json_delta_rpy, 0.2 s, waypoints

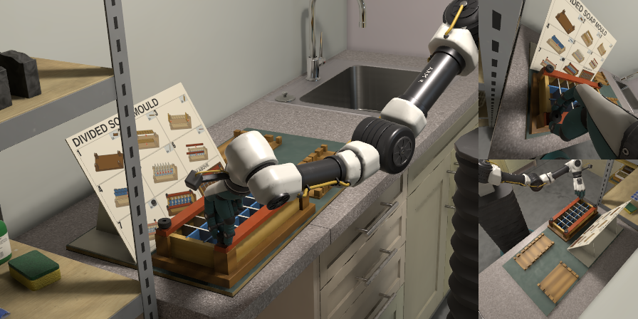R 572 -361 114, 0 0 -100, -27 -96 0, 20, tips 15 26 124, 24 60 126, 6 63 125, -10 42 60, -22 40 54. Base. Camera 1407 628 815, -62 -68 -39, -73 69 -6

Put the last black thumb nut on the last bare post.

{"arm": {"position": {"x": -1.5, "y": 0.7, "z": 0.8}, "rotation": {"roll": 0.1, "pitch": 0.1, "yaw": 8.0}, "grip": 0.25, "thumb": {"thumb_x": 0.0, "thumb_y": -2.0, "thumb_z": 0.0}, "index": {"index_x": 0.0, "index_y": 3.0, "index_z": 0.0}, "middle": {"middle_x": 0.0, "middle_y": 3.0, "middle_z": 0.0}, "ring": {"ring_x": -0.1, "ring_y": -0.1, "ring_z": -0.7}, "little": {"little_x": 0.2, "little_y": 0.0, "little_z": 0.1}}, "base": {"forward": -0.1, "left": 0.0, "turn_left": 0.0}}
